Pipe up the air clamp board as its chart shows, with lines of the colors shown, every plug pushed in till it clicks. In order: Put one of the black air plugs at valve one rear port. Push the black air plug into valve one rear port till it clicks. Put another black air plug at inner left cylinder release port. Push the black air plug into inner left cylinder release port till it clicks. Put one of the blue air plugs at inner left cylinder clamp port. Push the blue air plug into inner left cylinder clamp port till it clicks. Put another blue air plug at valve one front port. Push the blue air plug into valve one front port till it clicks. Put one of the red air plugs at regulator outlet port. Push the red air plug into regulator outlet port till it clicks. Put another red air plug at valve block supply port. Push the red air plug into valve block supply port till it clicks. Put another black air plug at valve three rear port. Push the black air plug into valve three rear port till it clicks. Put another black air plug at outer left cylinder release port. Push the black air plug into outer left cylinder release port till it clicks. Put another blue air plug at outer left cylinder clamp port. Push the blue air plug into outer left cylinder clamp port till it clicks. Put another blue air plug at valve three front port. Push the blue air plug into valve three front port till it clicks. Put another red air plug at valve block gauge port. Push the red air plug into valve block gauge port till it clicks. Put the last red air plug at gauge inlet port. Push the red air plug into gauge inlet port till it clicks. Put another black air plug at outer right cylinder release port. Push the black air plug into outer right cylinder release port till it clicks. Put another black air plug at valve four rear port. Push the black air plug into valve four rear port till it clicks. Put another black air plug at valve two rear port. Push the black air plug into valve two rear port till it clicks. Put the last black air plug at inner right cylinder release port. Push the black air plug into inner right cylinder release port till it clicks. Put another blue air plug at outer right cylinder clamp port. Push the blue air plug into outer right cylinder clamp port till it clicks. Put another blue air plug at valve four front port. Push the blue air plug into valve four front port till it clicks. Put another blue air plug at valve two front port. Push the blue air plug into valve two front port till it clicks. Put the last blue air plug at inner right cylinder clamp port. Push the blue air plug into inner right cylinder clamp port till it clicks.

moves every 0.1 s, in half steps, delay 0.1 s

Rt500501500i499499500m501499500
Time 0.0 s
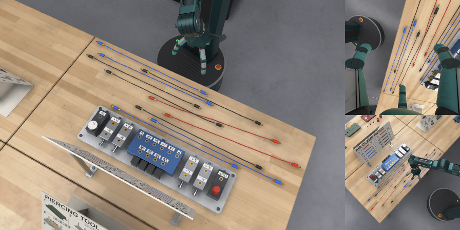C564 R529743437500600500437500422148t500416653i573542653m427542653e524665486

Rt500503500i494497501m506497501
Rt500522506i482489505m518489505
Rt500527507i482489505m518489505
Rt500527505i482489503m518489503
Rt500531500i485492501m515492501
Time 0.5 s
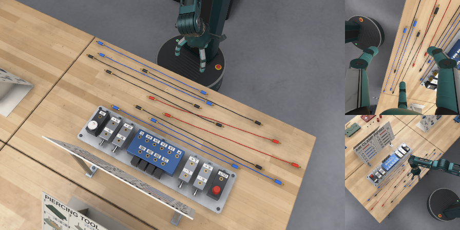C564 R529743437500600500437500422109t500440659i556532657m444532657e524665486

Rt500534495i489494500m511494500
Rt500534491i491495499m509495499
Rt500532487i493496498m507496498
Rt500529483i494497498m506497498
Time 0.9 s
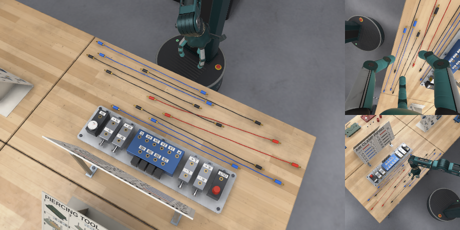C564 R529743437500600500437500422059t500482653i541524657m459524657e524665486

Rt500526480i495497498m505497498
Rt500522479i495497497m505497497
Rt500518482i495497497m505497497
Rt500514484i500500498m500500498
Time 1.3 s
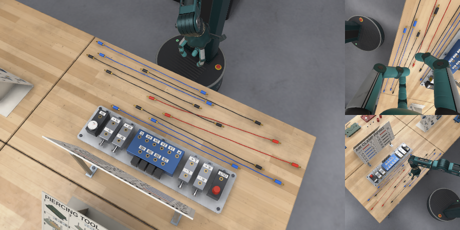C564 R529743437500600500437500422047t500516628i534520654m466520654e524665486

Rt500510482i490494501m510494501
Rt500506490i491495501m509495501
Rt500502493i490494500m510494500
Rt500500496i490494499m510494499
